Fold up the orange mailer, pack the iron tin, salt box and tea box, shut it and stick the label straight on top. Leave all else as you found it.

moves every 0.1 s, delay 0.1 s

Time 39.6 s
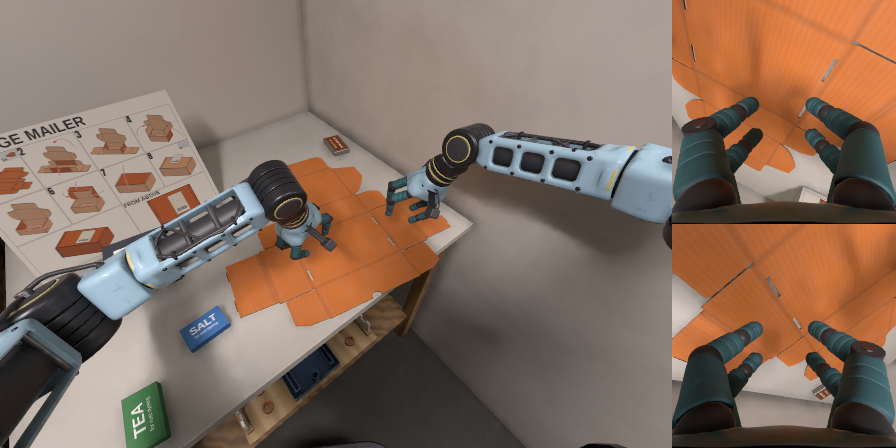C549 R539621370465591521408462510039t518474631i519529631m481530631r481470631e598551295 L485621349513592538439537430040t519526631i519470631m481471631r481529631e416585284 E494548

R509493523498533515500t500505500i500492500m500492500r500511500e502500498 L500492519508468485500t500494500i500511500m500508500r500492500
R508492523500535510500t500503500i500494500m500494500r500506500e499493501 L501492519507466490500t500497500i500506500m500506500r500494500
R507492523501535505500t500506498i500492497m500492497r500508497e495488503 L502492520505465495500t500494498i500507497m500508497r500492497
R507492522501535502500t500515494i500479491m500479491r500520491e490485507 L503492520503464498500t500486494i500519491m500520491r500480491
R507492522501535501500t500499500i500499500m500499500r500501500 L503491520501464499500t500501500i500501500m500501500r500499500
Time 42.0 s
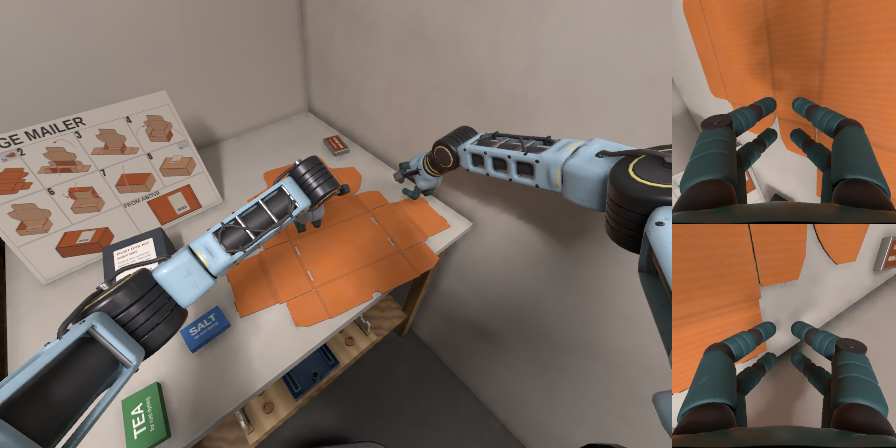C549 R549626398485584553469445578014t518485631i519515631m481515631r481485631e585552302 L479625370480584551531554422014t519515631i519485631m481485631r481515631e436587287 E494548

R498499498e502513499 Le501499501
Re506522496 L499499499
R499499498e507532496
Re506534494
Re503535494
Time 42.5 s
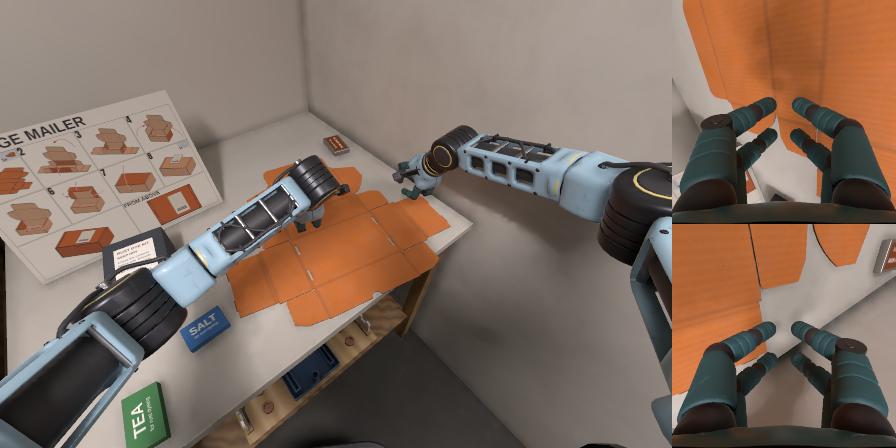C549 R548626398485584552469446578014t518485631i519515631m481515631r481485631e587557302 L479624370480584551531554422014t519515631i519485631m481485631r481515631e436587288 E494548

Re500535494
Re497535494
Re493535495
R500499499e490534494
Re487534494
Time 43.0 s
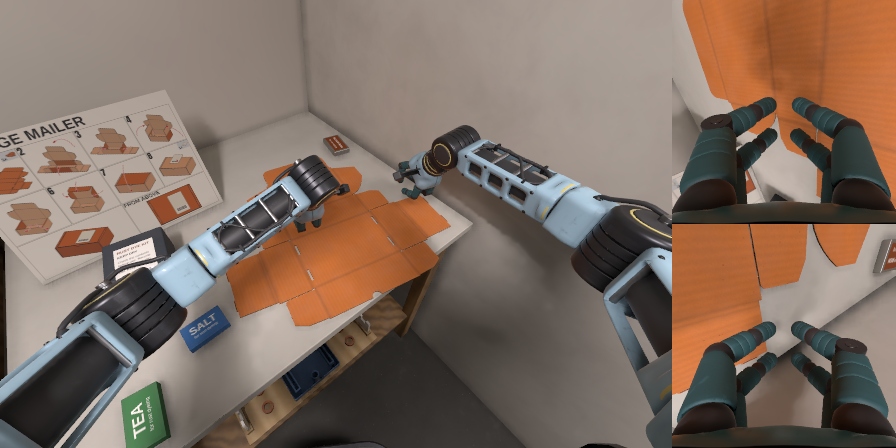C549 R548626398485584552469446578014t518485631i519515631m481515631r481485631e587570299 L479624370480584551531554422014t519515631i519485631m481485631r481515631e436587288 E494548

Re483534494
R500499499e480532494
Re476531495
R500500499e475527495
Re481518497
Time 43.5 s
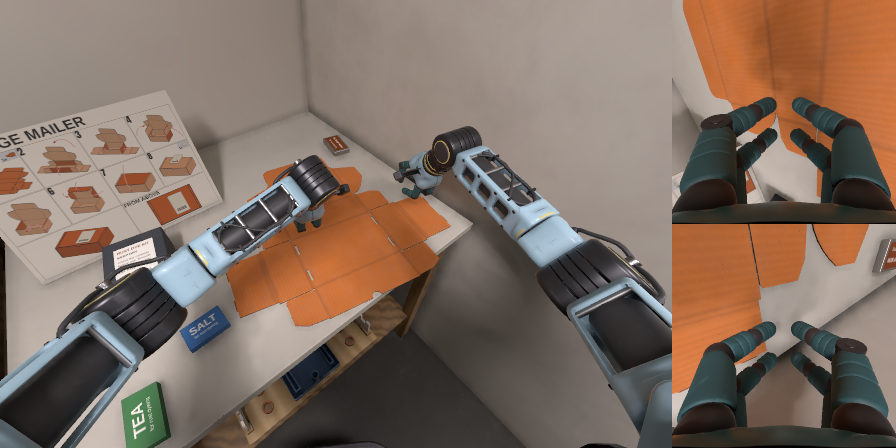C549 R548626398484584552469446578014t518485631i519515631m481515631r481485631e582583296 L479624370480584551531554422014t519515631i519485631m481485631r481515631e436587288 E494548

hold
hold
hold
hold
hold
B503499503
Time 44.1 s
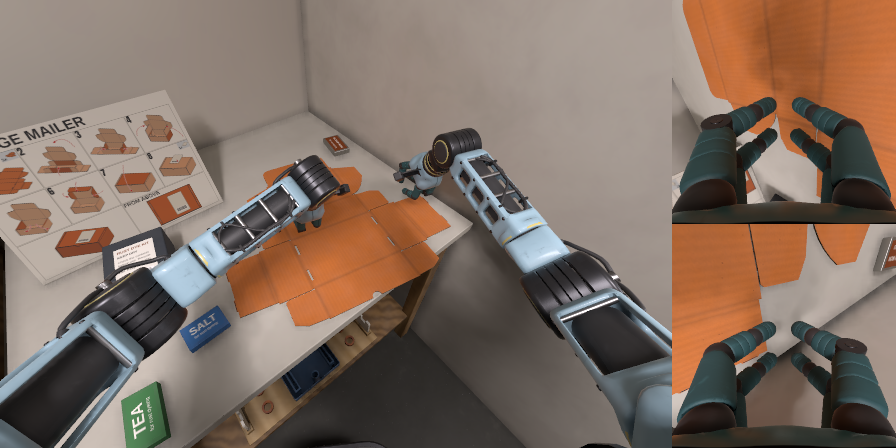C549 R549626398485584553469446578014t518485631i519515631m481515631r481485631e578588295 L479624370480584551531554422014t519515631i519485631m481485631r481515631e436587288 E494548

B511495510
B517493515
B515494513
hold
hold
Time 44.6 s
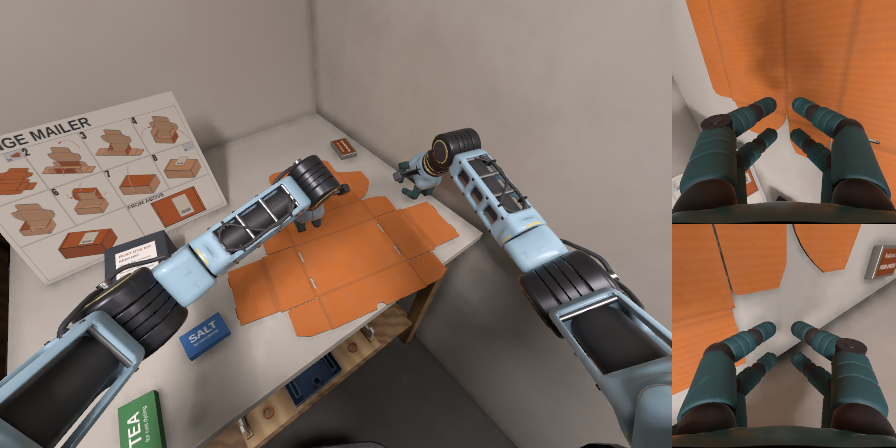C549 R549627397485584552469446578014t518485631i519515631m481515631r481485631e577587293 L479625369480584550531554422014t519515631i519485631m481485631r481515631e436586286 E494548

hold
hold
hold
hold
hold
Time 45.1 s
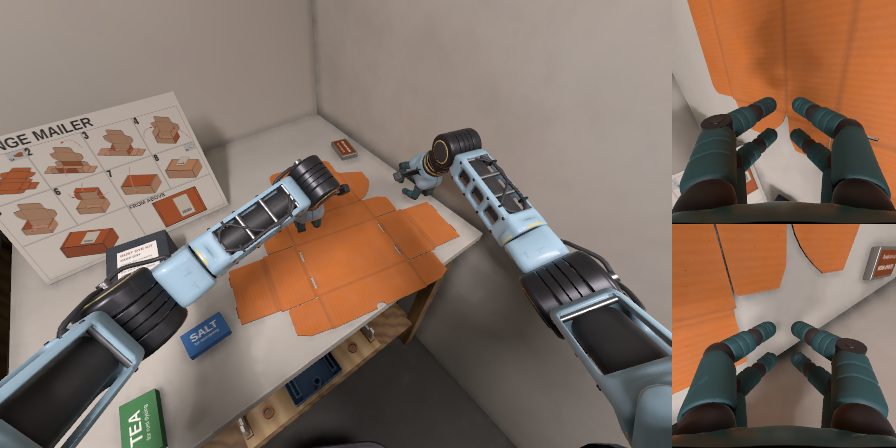C549 R549626398485584552469446578014t518485631i519515631m481515631r481485631e577588295 L479625370480584551531554422014t519515631i519485631m481485631r481515631e436587288 E494548

hold
hold
hold
hold
hold
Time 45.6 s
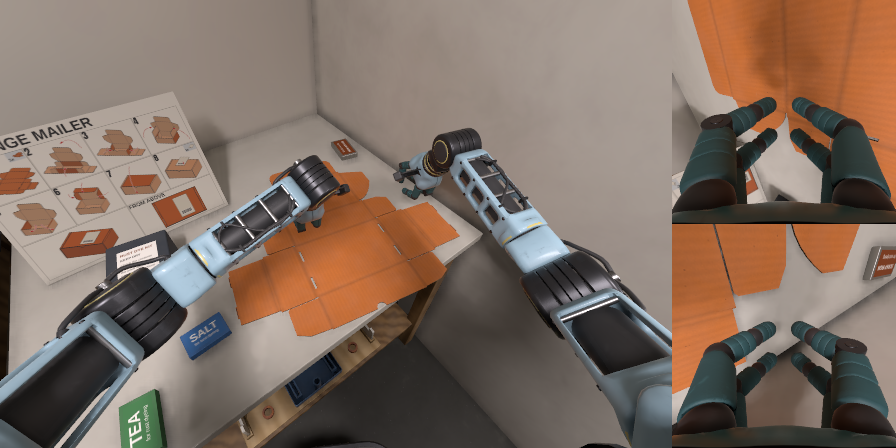C549 R549626398485584553469445578014t518485631i519515631m481515631r481485631e578588295 L479624370480584551531554422014t519515631i519485631m481485631r481515631e436587288 E494548

hold
R497509498500498500500 L498509494500498500500
R494520499500496500500 L498519489500496500500
R493526499500495500500 L497526487500495500500
R494526499500496500500 L498526488
R496521498 L498522492500497500500
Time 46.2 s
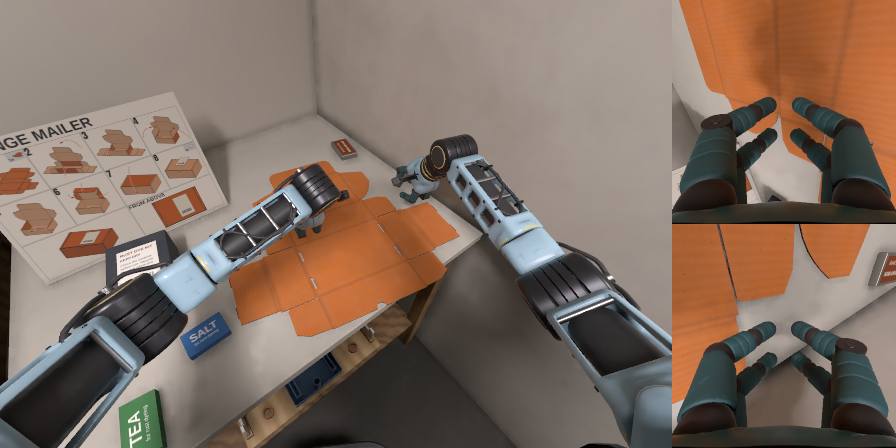C549 R547631398483584552467446577014t518485631i519515631m481515631r481485631e576589295 L479629368479584550533554423014t519515631i519485631m481485631r481515631e436589286 E494548

R498517498 L499517495
R499511498 L499511497
hold
hold
hold
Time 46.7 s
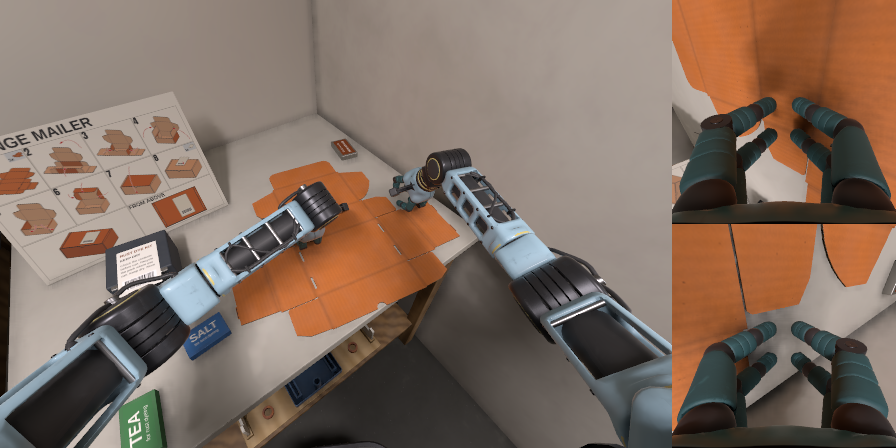C549 R547637398482584552465445576013t518486631i519515631m481515631r481485631e575590295 L479636366477584549535554424014t519515631i519485631m481485631r481515631e436592285 E494548

hold
Rt500498500 L499504499
Rt500497501 L499508499
R496499497 L499512499
R492498495 L499513499
R489499494 L499513500r500502501
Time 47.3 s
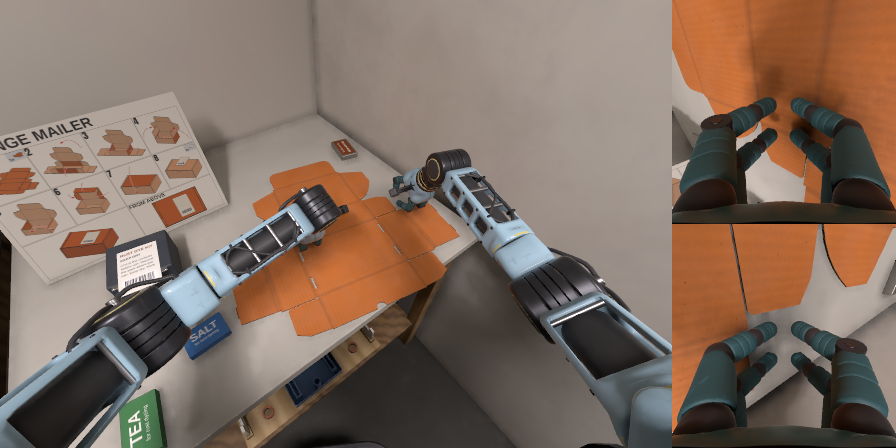C549 R546637398482584552465445576013t518486631i519515631m481515631r481485631e574590295 L479637366477584549535554424012t519513630i519485631m481485631r481513630e437592285 E494548

R488499496499499501500 L498511501t500505502r500505502
R491498499497495505500 Lt500508503r500507503
R495495501494492511500t500501500 Lt500510504r500510504
R496493502493489516500 Lt500511504r500511505
R496491502492488518500 Lt500513505r500513505
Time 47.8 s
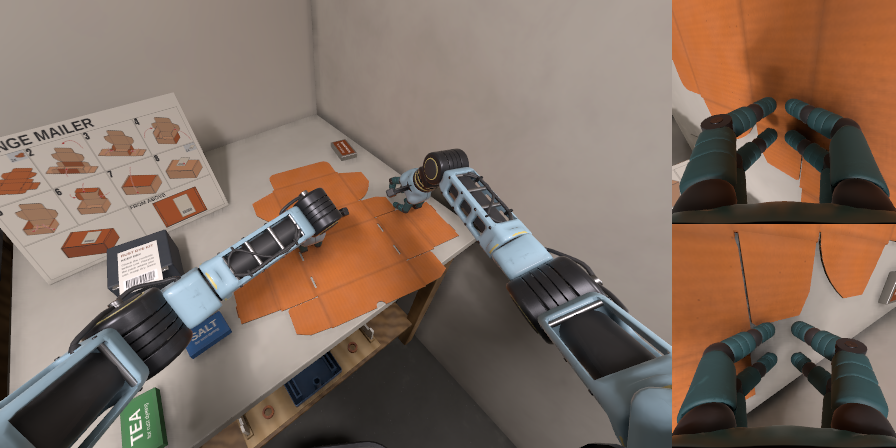C549 R543637397477584549465446576014t517484631i519515631m481515631r481485631e573590296 L479638366477584550535555424007t518509628i519485631m481485631r481509628e437593285 E494548

R493488501494490515500 Lt501514505r500514505
R490483499496493510500t502500499 Lt501515505r500515505
R487480497498496506500 Lt501516505r500516505
R484480496498497503500 Lt501518505r500517506
R482482494498498503500t503498501 Lt501518505r500518506
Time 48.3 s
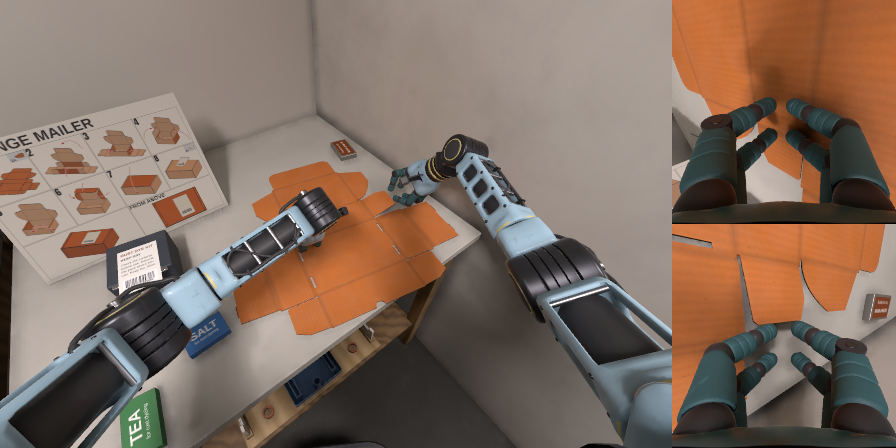C549 R542631397457582539465445576012t517486630i519515631m481515631r481485631e572585300 L478638366477584550535555424008t518510629i519485631m481485631r481510629e436593285 E494548

R480484494 Lt501519505r500519506
R479487493499499502500t503496502 Lt501520505r500520505
R478490493499499502500 Lt501520505r500521505
R476495492t501494503 Lt501521505r500521505
R475500491 Lt501521505r500522505
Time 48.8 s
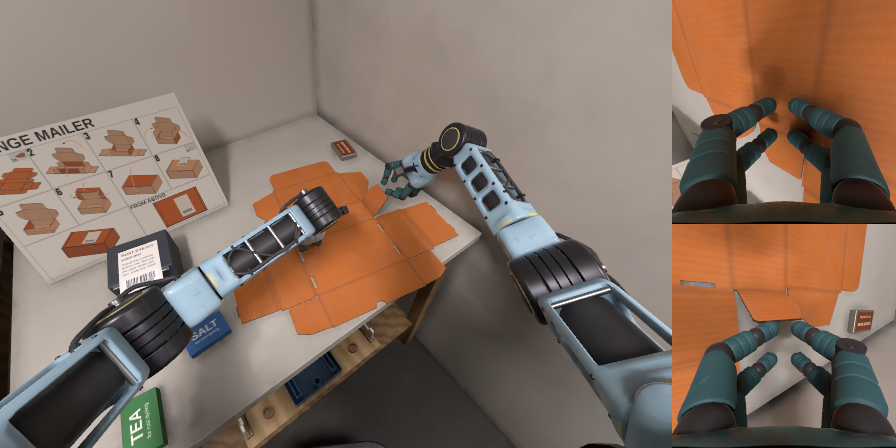C549 R536624395454581537465445576010t520488629i519515631m481515631r481485631e572585300 L479638367477584550535555424010t518512630i519485631m481485631r481512630e437593286 E494548

R474504490t501493503 Lt501522505
R473507490 Lt501522505r500523505
R473510491t500491503 Lt501523505r500523505
R474513491t498489504 Lr500524505
R476515492 Lt501523504
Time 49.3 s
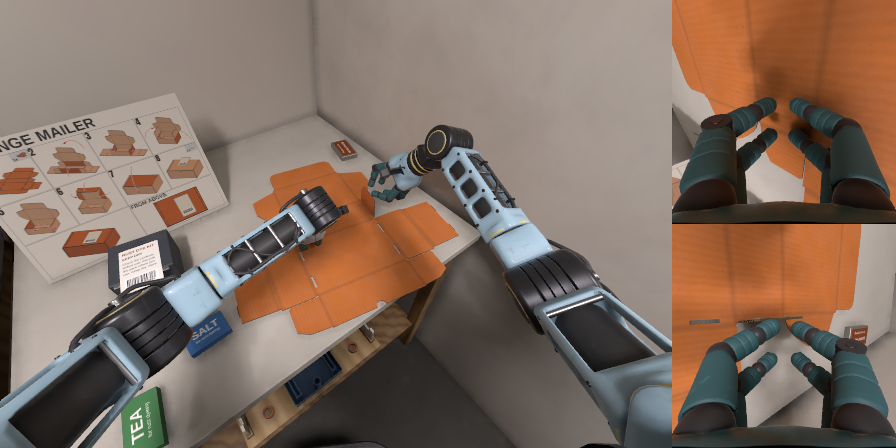C549 R527623391453580536465445576011t521488630i519515631m481515631r481485631e572589298 L479637367477583551535555424011t518513631i519485631m481485631r481513630e437593286 E494548

R478513491 L498511499t501524504r500524505
R480516491t499499500 L498501499r500525505
R484516493t499500500 L498490499t501524504
R494503497t499502499 L495480497r500524504
R507486502t499503499 L488475493t501515502r500517502
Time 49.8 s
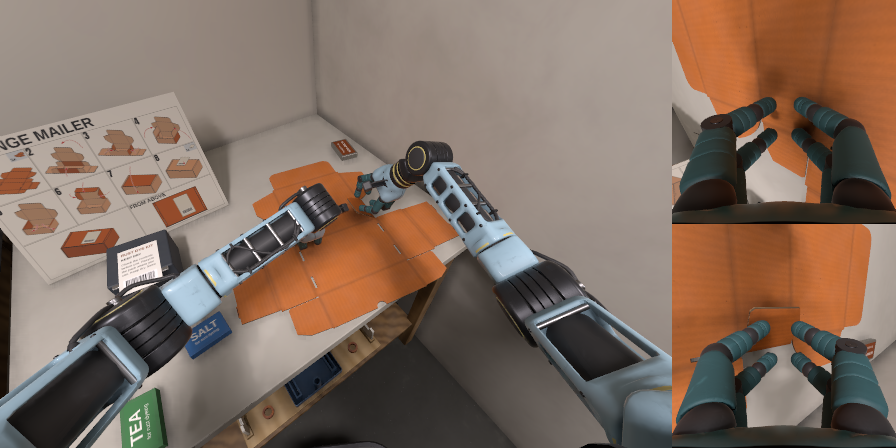C549 R518629387453581536465446576019t519479633i519515631m481515631r481485631e569593295 L479636367477584550535555424018t519520633i519485631m481485631r481519633e437592285 E494548

R518473507t500503499 L472479487500499501500t500506500r500507500e471499497
R523468509t500503499 L456486480500499502500t499489498r500489498e457503490
R524467509 L443495474499498503500t499483497r500483497e449506483
R520467508t500502499 L437500472t499485497r500484497e447506477
R506475501502502496500 L438504473498498503500t500491498e450505474
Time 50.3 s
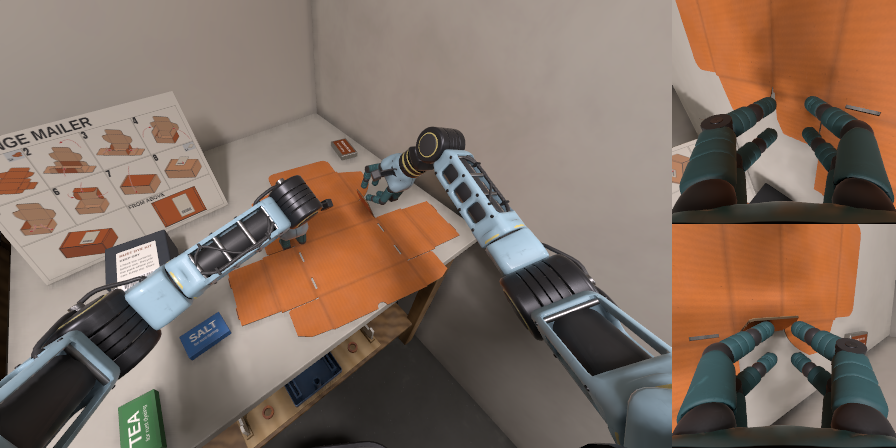C549 R524621389453581536465445576015t518483631i519515631m481515631r481485631e572589296 L468629361476584549535555424023t519524633i519485631m481485631r481525634e425592282 E494548

R490486492503505492500 L444509475e456504474
R473498482506509487500 L460515482r500498499
R463507476507511485500 L477519490
R464525478507510486500e490516491 L491519495
R472543483506508489500 L497515498
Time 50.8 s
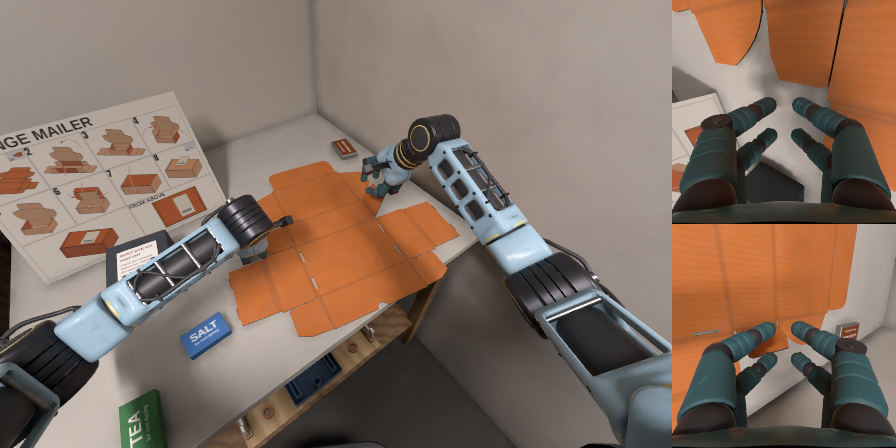C549 R521616386466583543465446576014t518485631i519515631m481515631r481485631e573590296 L449633353473584548535555424014t519515631i519485631m481485631r481516631e409595273 E494548

R483552489 L499509499
R492550494
R498534496
R500518498 L501500499
R500507498
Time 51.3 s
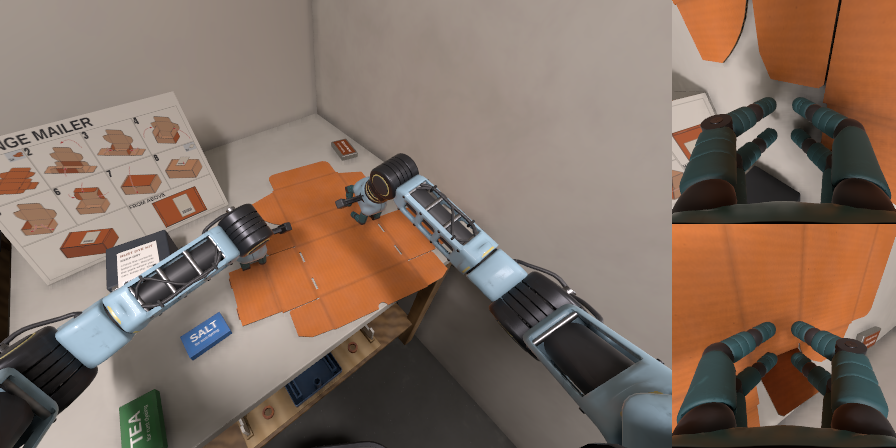C549 R514633382477584549465446576014t518485631i519515631m481515631r481485631e569596292 L448637353473584547535554424014t519515631i519485631m481485631r481515631e409596272 E494548

hold
L500500499
hold
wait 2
R502499500
L501500499
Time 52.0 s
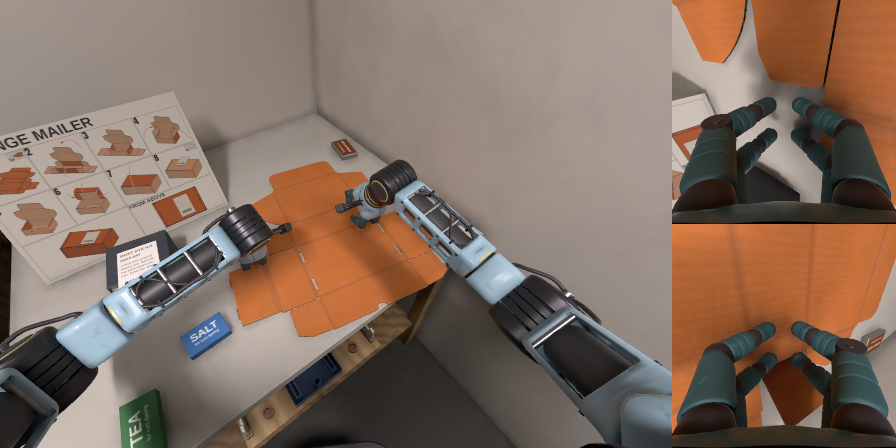C549 R514635382477584550465445576014t518485631i519515631m481515631r481485631e569597291 L448637353473584547535554424014t519515631i519485631m481485631r481515631e409596272 E494548

hold
hold
hold
R500505498
R500510498
R500515498 L504499500
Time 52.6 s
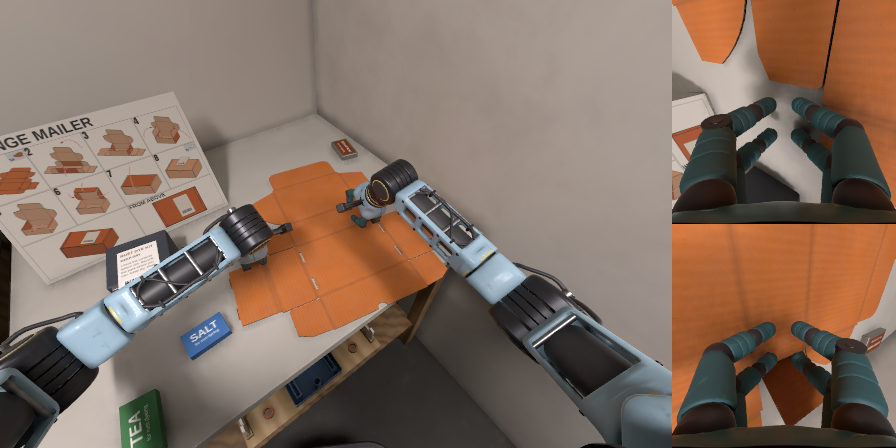C549 R514635382477584550465445576014t518485631i519515631m481515631r481485631e569597291 L448637353473584547535554424013t519515631i519485631m481485631r481515631e409596272 E494548

R500515499 L507499502500499500500t500501501
R500513499 L510499503
Rr500496501 L511500505500500499500
Rt501495502r500494502 L507499505503504495500
R499509501t501493503r500492503 L502496504505508489500t500499499
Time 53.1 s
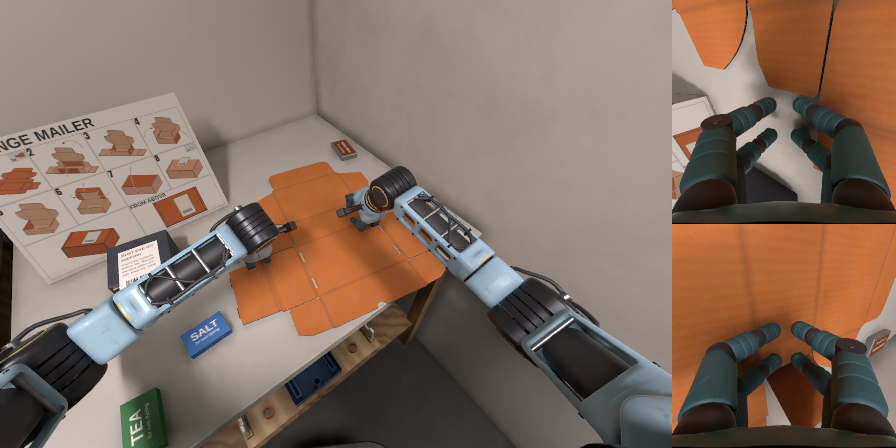C549 R514638383477583550465445576009t518490629i519515631m481515631r481490629e569598292 L450637354473584547535554424014t519516632i519485631m481485631r481515631e412596275 E494548

Rt501491504r500490504 L500494502507511484500
Rt501489505r500489505 L500491502508512483500
Rt501488505r500488505 L503487503507510486500
Rt501487505r500487505 L506483504505507490500
Rt501486505r500486505 L509481505503504494500
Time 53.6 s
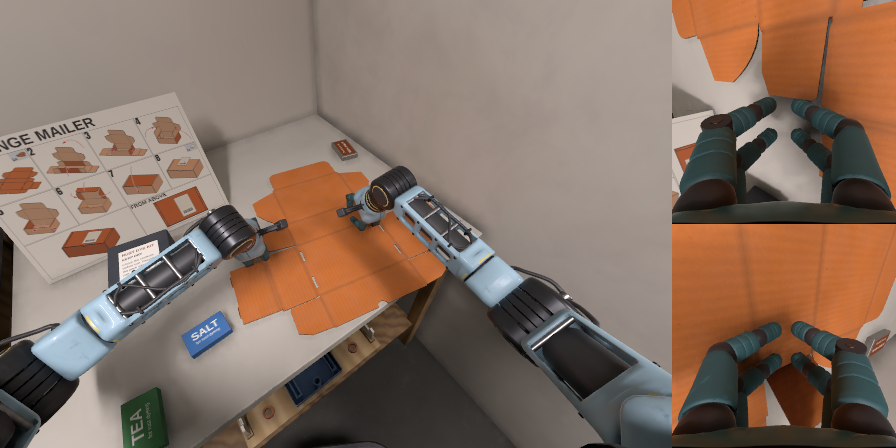C549 R515638383477583550465445576008t519490629i519515631m481515631r481490629e569598292 L451635355493583556535554424013t517514631i519485631m481485631r481515631e404596269 E494548

Rt501485505r500485505 L512480507502503496500t502501501
Rt501485504r500484504 L515482508t502502501
Rt501484504r500484504 L517483509501502498500t503503501
Rt501483504r500483504 L519486510501501498500
Rr500482504 L521489511501501498500t502504502e511496513
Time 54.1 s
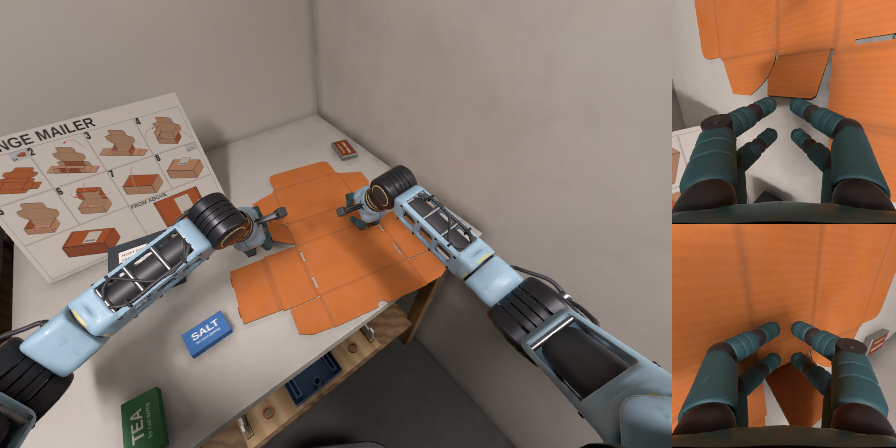C549 R514638383477583550465444575010t519489630i519515631m481515631r481489630e569598292 L455627358501581558535555424011t518513630i519485631m481485631r481515631e404595270 E494548

Rt501482504 L522494512t501506502
Rt501482504r500481504 L524500512t500506503
Rt501481504 L524503512t500507503
Rt501481504r500480504 L525506512t500508503
Rt501480504 L524509513t500511504
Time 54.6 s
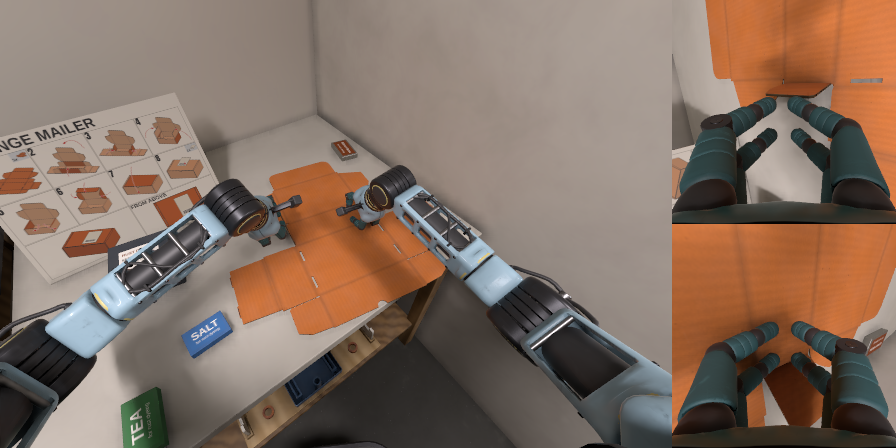C549 R514638384477583551465444575011t519487630i519515631m481515631r481488630e568598293 L464623361503580559535555424009t520510629i519485631m481485631r481515631e410594276 E494548

Rt501480504r500480504 L523512513t500512504
Rt501480504r500479504 L521516512t498514505
R500511498t501479504 L521514510t499505501
R500501498t501479504r500479504 L519515508t499502500
R500488498t501479504 L515515507t499499500
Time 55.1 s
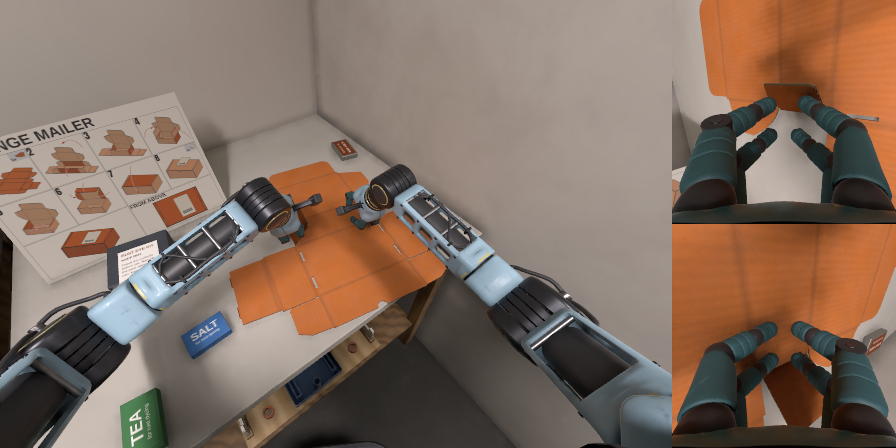C549 R514637383477583551465444575012t519486630i519515631m481515631r481486630e569598292 L473627366503581559535554424020t519521633i519485631m481485631r481515631e419595279 E494548

R501469497t501480504r500479504 L505502502t499498499
R505452498r500484503 L493486496t499497499
R515442502t500497501r500499500 L483473490t500497499
R528444506t499513498r500513498 L476469487t500497499
R542453512t499517497r500516497 L475467487t500497499e476490496
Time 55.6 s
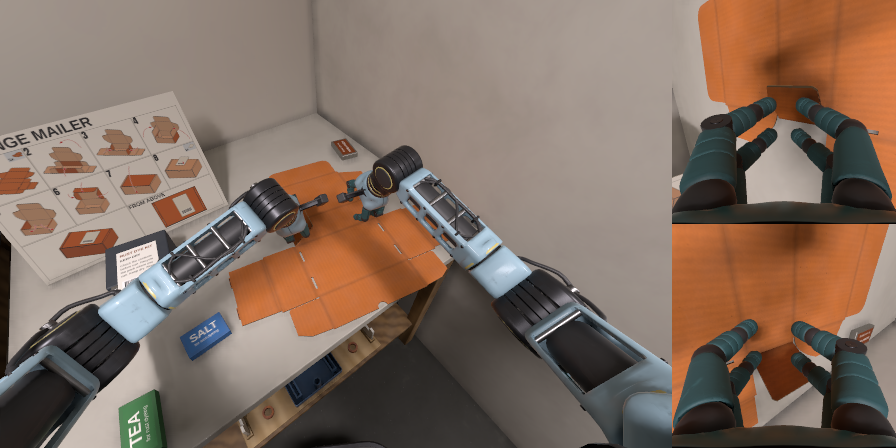C549 R515625382477584550465445576032t520467635i519515631m481515631r481467635e570594293 L474626365503581559535555424017t518519632i519485631m481485631r481515631e419594278 E494548

R549464514500499499500t499508497i500505500m500505500r500508497 L479468488t500504499i500493500m500493500r500506500
R540478512502493497500 L491476485499499501500t500517500i500482500m500481500r500518500
R524490507504485494500t500499499 L504487479499498502500t500520500i500479500m500479500r500521500
R509499503506476490500i500502500 L517496470498498503500
R501503502509469487500 L526501462497497504500i500492500
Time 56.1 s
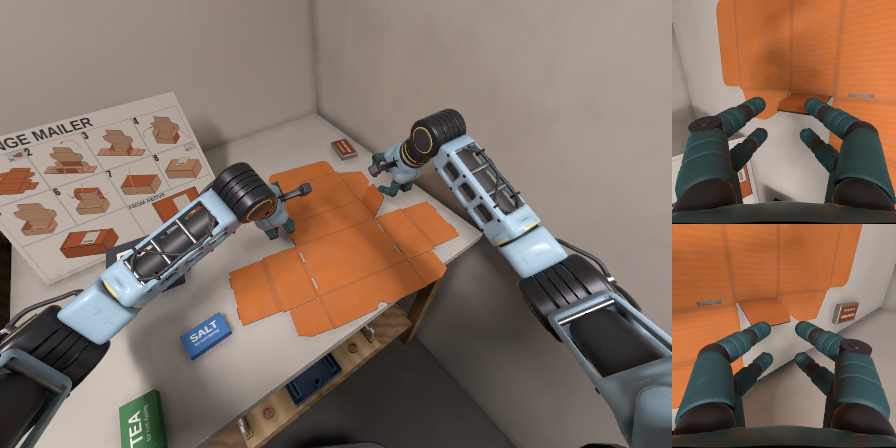C549 R530612387476584549459445573023t518480631i519519631m481519631r481480631e578589295 L468616360502581559535555424043t518531631i519471631m481471632r481529632e412592277 E494548

R499504502510464485500 L530502458497496505500r500503500
R499505502511462484500 L533502456497496505500
R498505501511462484500 L534502455497496505500
R498505501511462484500 L534502455497496505500e526506506
R498505501510461484500 L534502455496496505500
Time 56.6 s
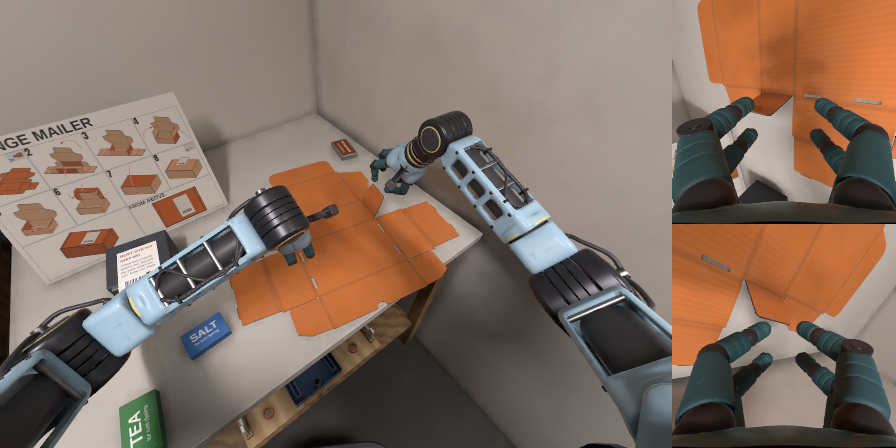C549 R530614388470583547422450537023t518480631i519520631m481520631r481480631e580586295 L479616344494582556535554424057t518537631i519463631m481463631r481537631e419595278 E494548

R498505502510461484500 L533502455496496506500
R497505502510461484500 L533503455496496506500
R497505501511462485500 L534502454497496505500e530493512
R498504501510466486500 L535502454497496505500e524469527
R498503500508472489500 L533502456497496505500e522452535
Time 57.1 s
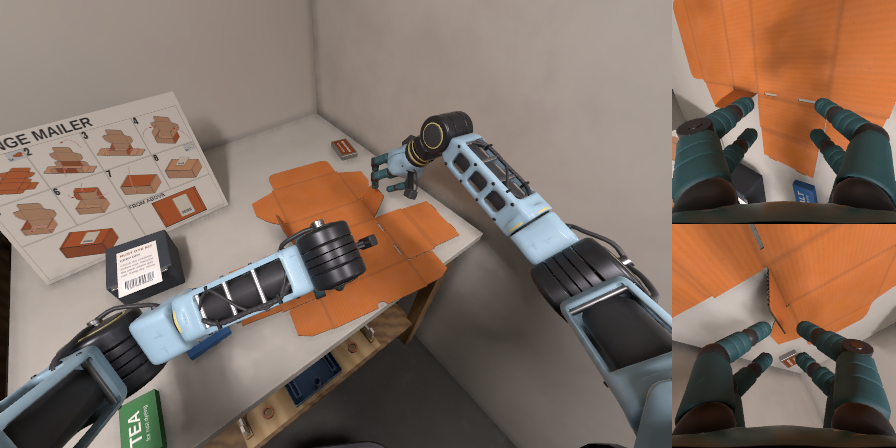C549 R529616389464584541407468485023t518480631i519520631m481520631r481480631e580583297 L492617327486584552535554423057t518537631i519463631m481463631r481537631e431597280 E494548

R499501500505482492500 L527503461497496505500e523450533
R499501499503490496500 L520503468497497504500e522459523
L513501478497498503500e516474514
R499499499 L506500488e509485507
hold
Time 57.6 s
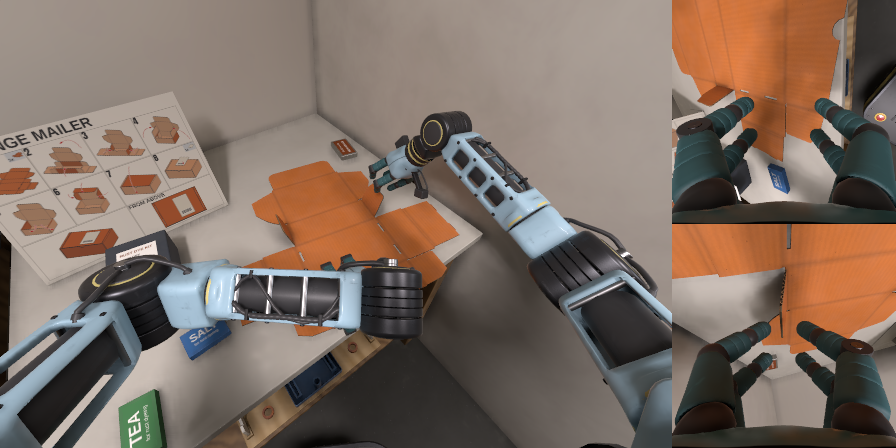C549 R529617389462585538411479459023t518480631i519520631m481520631r481480631e579581298 L503618312478584550535554424057t518537631i519463631m481463631r481537631e439581291 E494548

hold
hold
hold
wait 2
R498499498
hold
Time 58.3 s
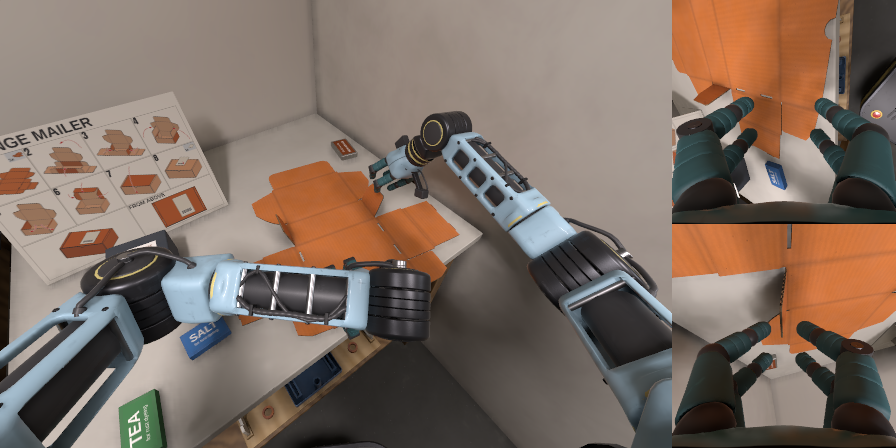C549 R529617389462585538411479459023t518480631i519520631m481520631r481480631e579581298 L503618311478585548535553423057t518537631i519463631m481463631r481537631e440580291 E494548

hold
hold
hold
R497512499
R494525499
R491536498
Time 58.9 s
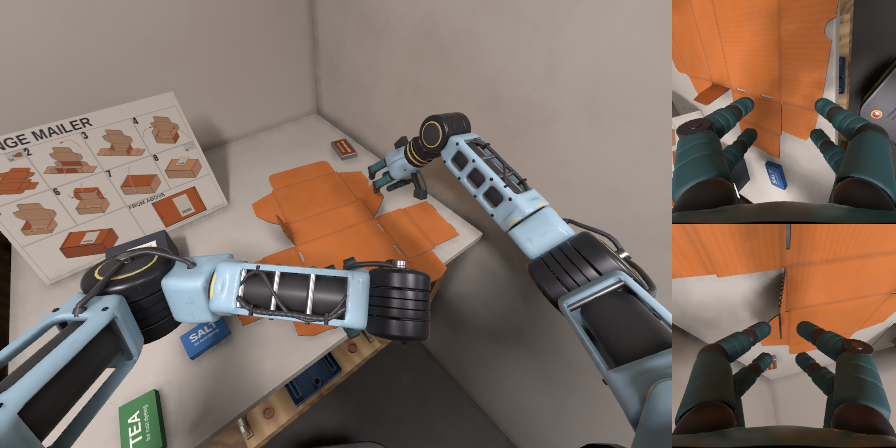C549 R528619389462585538411479459023t518480631i519520631m481520631r481480631e579582298 L503618311478585548535553423057t518537631i519463631m481463631r481537631e440580291 E494548

R491538497t500505500i500495500m500495500r500505500
R493528497
Rt500505500m500495500r500505500
Rt500505500i500495500m500495500r500505500
Rt500505500i500495500m500495500r500505500
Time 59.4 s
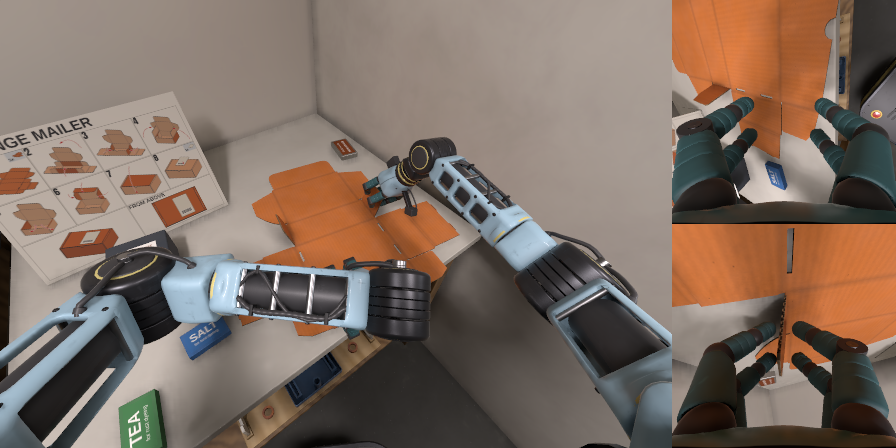C549 R526630389462585538411479459013t518486631i519515631m481515631r481485631e576586297 L503618311478585548535553423057t518537631i519463631m481463631r481537631e440580291 E494548

Rt500505500i500495500m500495500r500505500
Rt500505500i500495500m500495500r500505500
Rt500505500i500495500m500495500r500505500
Rt500505500i500495500m500495500r500505500
Rt500500499i500501500m500495500r500505500
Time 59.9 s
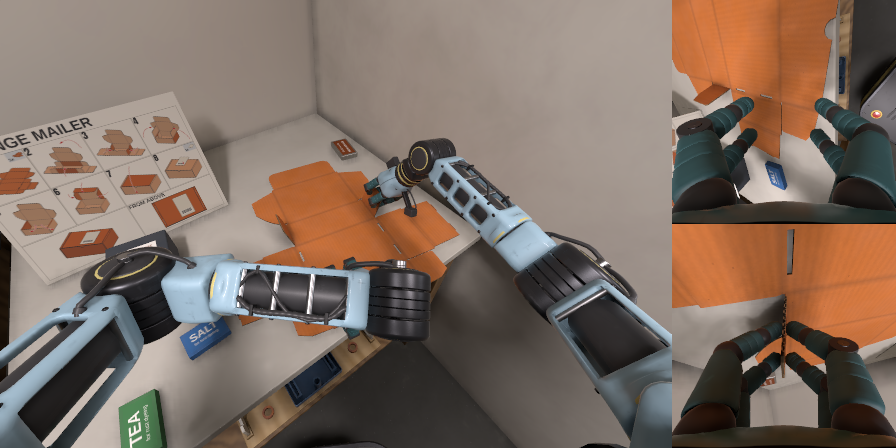C549 R526630389462585538411479459000t518493632i519509632m481508631r481491631e576586297 L503618311478585548535553423057t518537631i519463631m481463631r481537631e440580291 E494548

Rt500510495i500485493m500486493r500514493
Rt500519489i500471482m500473482r500527482
Rt500525484i500463472m500464472r500536472
Rr500535473
Ri500465473
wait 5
R499498498
R499492498
R500485497500501500500 L498500499500501500500
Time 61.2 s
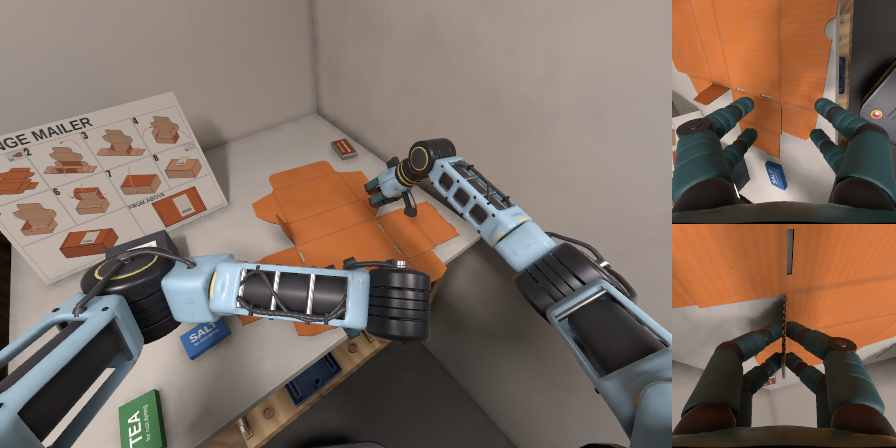C549 R526630389462585538411479459000t518494630i519507630m481506631r481494631e576586297 L503618311478585548535553423057t518537631i519463631m481463631r481537631e440580291 E494548

R503477493499505500500 L489501498500506500500e484494502
R506472487498509499500 L478503497500512500500e467485504
R509471481498514499500 L464506496500519500500e446472504
R511471477498517499500 L455509496500524500500e433472497
R512473475497518499500 L456519496500523500500e435480490
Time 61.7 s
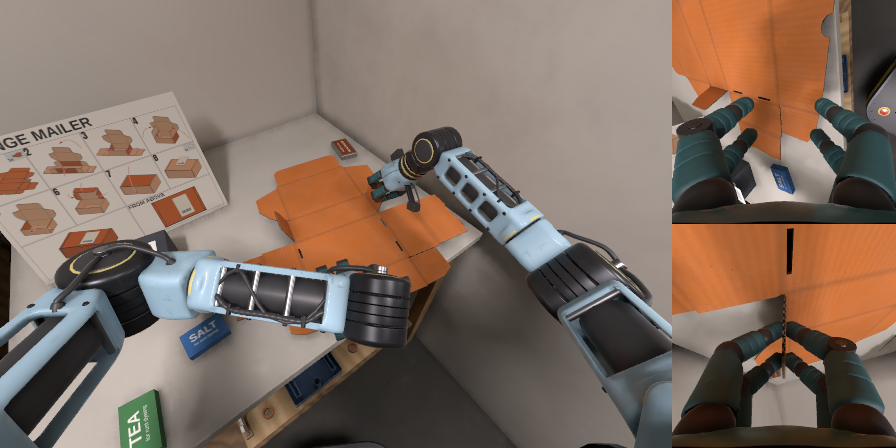C549 R527622386466585540408479466000t518494630i519507630m481506631r481494631e580585296 L498619311483585551527553420057t518537631i519463631m481463631r481537631e432576292 E494548

R512474475497518499500 L464528496499520500500e446493485
R511476478497517500500e516494495 L477534497e466503487
R510481482498514500500 L488533499499507500500e483508490
R507487487498510500500 L495523499
L498513499
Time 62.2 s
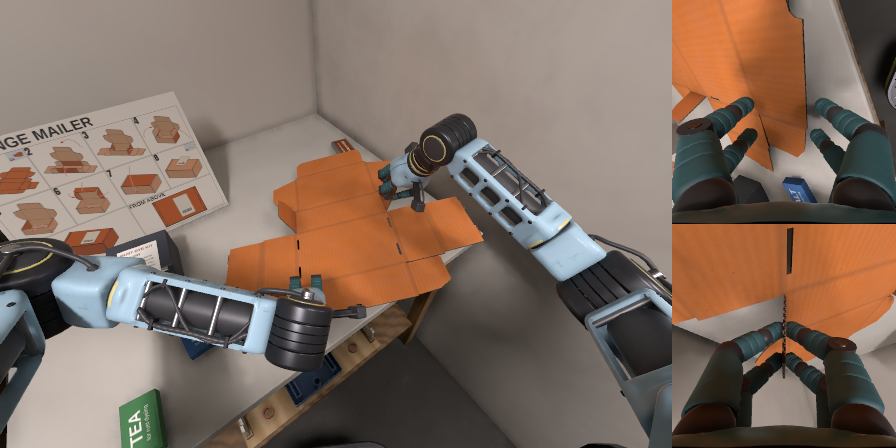C549 R532613377476587544403479489000t518495630i519507630m481506631r481494631e588584293 L486629311495585553507553416057t518537631i519463631m481463631r481537631e414573288 E494548

hold
hold
hold
hold
Rt500523486m500465472 L500501507
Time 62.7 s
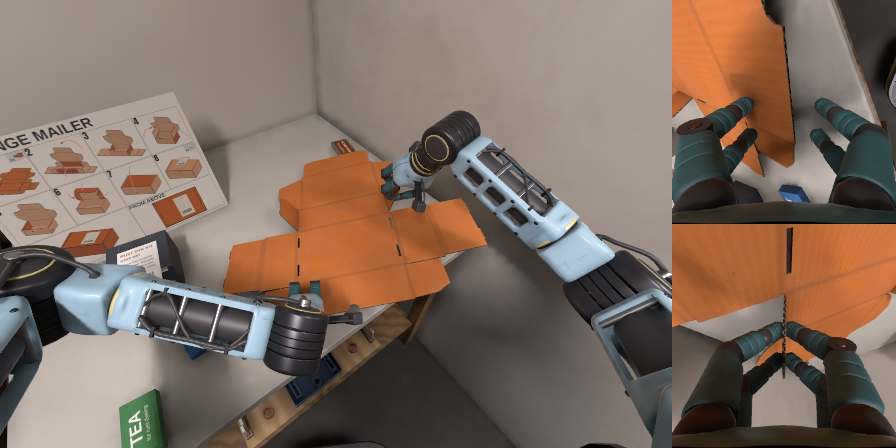C549 R533612376479587544402479494000t518495630i519507630m481506631r481494631e589584292 L486633311496585553506553415057t518537631i519463631m481463631r481537631e413574288 E494548

L500502514
L500502521
R499501499 L499501521
R499511499 L499500516
R499522499
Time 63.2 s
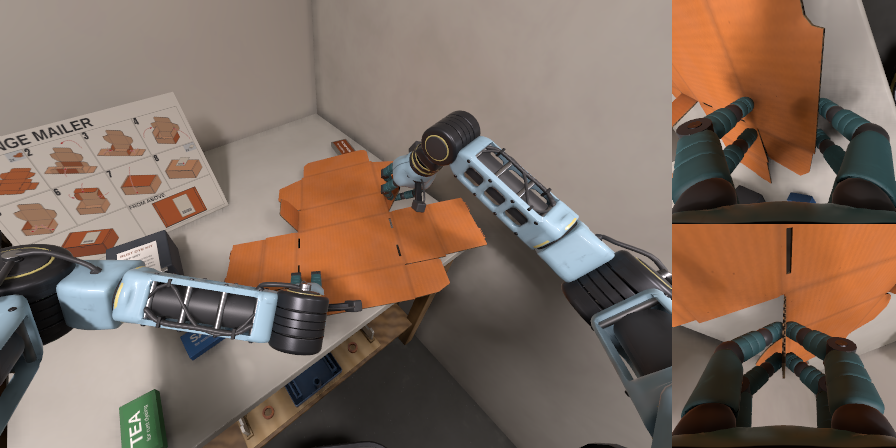C549 R533612376479587544402479494000t518494630i519507630m481506631r481494631e589584292 L486634317496585553506553415057t518537631i519463631m481463631r481537631e413574288 E494548

R500532499
R500536498
R500537498
R499535498t500517490i500472482m500472481r500528481
R500526499t500506497i500490495m500490495r500510495
